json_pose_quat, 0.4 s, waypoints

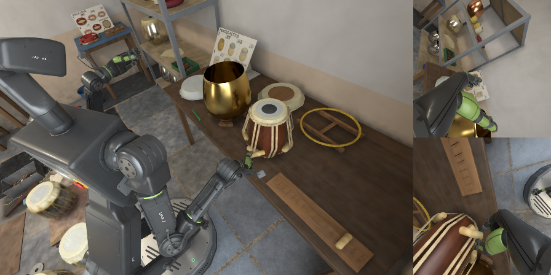R 343 -411 133, 98 2 -21, -21 -15 -97, 6, tips 15 33 124, 16 62 125, 7 45 63, -10 43 56, -22 41 51. L 491 161 490, 65 -75 11, -76 -63 17, 96, tips 15 12 123, 21 -106 124, 4 -106 125, -13 -107 122, -28 -104 102. Base. Camera -114 -544 821, 54 40 -74, 41 -89 -17
{"right": {"position": [0.343, -0.411, 0.133], "rotation": [0.413, -0.594, 0.504, -0.471], "gripper": 0.006, "thumb": [0.015, 0.033, 0.124], "index": [0.016, 0.062, 0.125], "middle": [0.007, 0.045, 0.063], "ring": [-0.010, 0.043, 0.056], "little": [-0.022, 0.041, 0.051]}, "left": {"position": [0.491, 0.161, 0.490], "rotation": [0.370, 0.627, -0.224, 0.648], "gripper": 0.096, "thumb": [0.015, 0.012, 0.123], "index": [0.021, -0.106, 0.124], "middle": [0.004, -0.106, 0.125], "ring": [-0.013, -0.107, 0.122], "little": [-0.028, -0.104, 0.102]}, "base": [0.000, 0.000, 0.000]}

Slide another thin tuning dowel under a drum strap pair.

{"right": {"position": [0.358, -0.412, 0.134], "rotation": [0.434, -0.571, 0.508, -0.476], "gripper": 0.000, "thumb": [0.018, 0.052, 0.117], "index": [0.019, 0.043, 0.118], "ring": [-0.011, 0.043, 0.056], "little": [-0.021, 0.041, 0.051]}}
